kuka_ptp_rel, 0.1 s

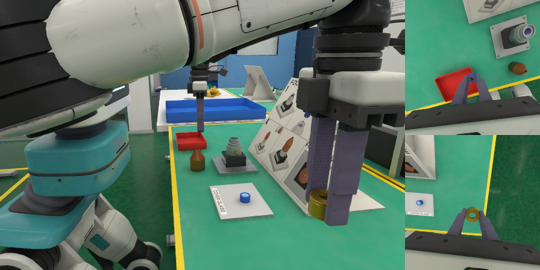R joints 105 53 -89 77 -84 105 -159, 517 -370 957, 0 1 -100, 7 -100 -1, 39. L joints 103 65 -90 126 102 -96 62, 353 258 893, 0 -1 -100, 0 -100 1, 24. Torso joints 257. Base. Camera 361 -658 1139, 0 96 -29, 100 0 -1

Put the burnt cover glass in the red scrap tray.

R: PTP_REL {A1 -0.02, A2 -0.01, A3 -0.01, A4 -0.05, A5 -0.01, A6 -0.01, A7 -0.04}
R: GRIP(24.9)
L: PTP_REL {A1 -0.69, A2 4.04, A3 -0.08, A4 1.73, A5 -0.87, A6 0.01, A7 -2.38}
L: GRIP(17.6)
